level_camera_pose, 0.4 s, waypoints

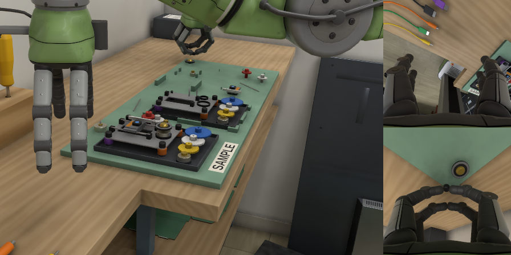R 17 341 1368, -12 97 23, -90 -1 -44, 8, tips 18 -13 131, 18 11 131, -18 7 130, -18 -7 130. L -136 231 500, 0 100 0, -15 0 99, 126, tips 18 74 147, 18 -74 147, -18 -74 147, -18 74 147. Base. Camera 374, 2 40 92, 100 -6 0
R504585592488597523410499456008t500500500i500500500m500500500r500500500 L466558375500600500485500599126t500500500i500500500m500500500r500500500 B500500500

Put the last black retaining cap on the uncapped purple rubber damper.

R501578576483597519426500433000t500502499i500496499m500498499r500502499
